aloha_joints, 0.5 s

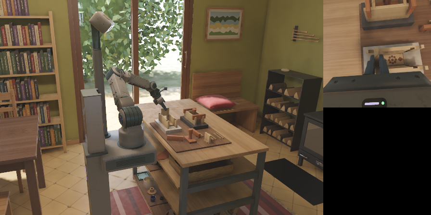R joints -97 62 -61 91 -138 -36 32, 443 492 146, 53 0 -85, 1 -100 0, 11. Torso joints 570. Base. Camera -319 -1431 863, 34 88 -32, 94 -35 1
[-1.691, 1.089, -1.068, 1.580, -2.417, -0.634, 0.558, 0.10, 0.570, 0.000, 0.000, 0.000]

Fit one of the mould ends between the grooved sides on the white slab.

[-1.685, 1.106, -1.052, 1.583, -2.402, -0.613, 0.556, 0.00, 0.570, 0.000, 0.000, 0.000]
